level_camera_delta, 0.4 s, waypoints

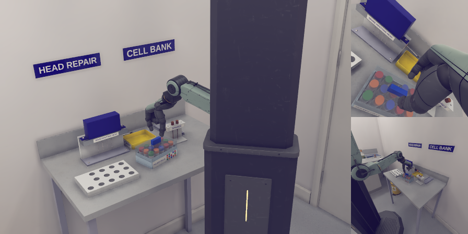R -108 683 1437, -2 100 2, -66 -3 75, 30, tips 19 22 149, 19 90 150, 8 52 90, -14 48 79. Base. Camera 821, -1 40 92, 100 4 0

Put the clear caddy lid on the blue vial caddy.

R500450500500500500504t501497500i500503500m499499499r500500500 B500500500
